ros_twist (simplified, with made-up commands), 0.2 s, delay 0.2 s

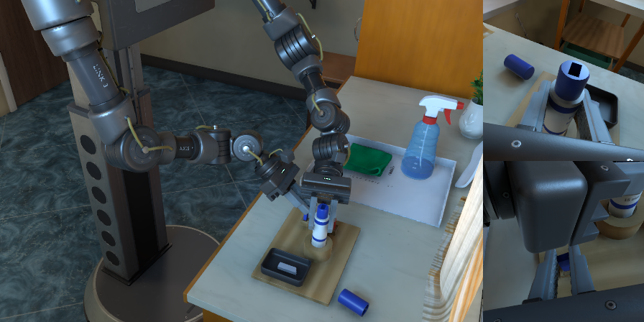R 500 25 64, 78 8 -63, 10 -99 0, 14. L 572 -59 104, 31 -88 -36, -94 -34 0, 31. Base. Camera 846 -818 827, -44 69 -57, 84 54 0

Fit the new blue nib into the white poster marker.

right_twist: {linear: {x: -0.078, y: -0.174, z: 0.038}, angular: {x: 0.00, y: 0.00, z: 0.00}}
right_gripper: {position: 0.000}
left_twist: {linear: {x: 0.000, y: 0.000, z: 0.000}, angular: {x: 0.00, y: 0.00, z: 0.00}}
left_gripper: {position: 0.000}
cmd_vel: {linear: {x: 0.000, y: 0.000}, angular: {z: 0.00}}
